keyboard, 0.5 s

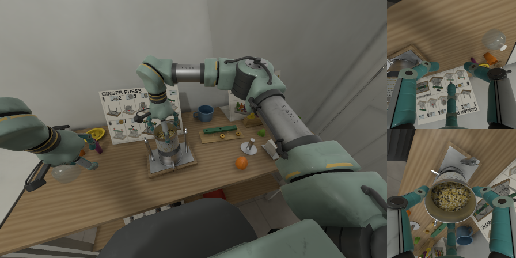R -119 381 392, 0 100 -1, -31 1 95, 92, tips 0 -56 147, 46 26 147, -47 27 147. L -353 362 245, -13 93 35, -91 3 -42, 56, tips 0 36 147, 31 -18 146, -31 -18 147. Base. Head -16 43. Camera 593, 0 69 73, 100 0 0

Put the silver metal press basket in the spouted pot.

R> f3 x15 L> x1
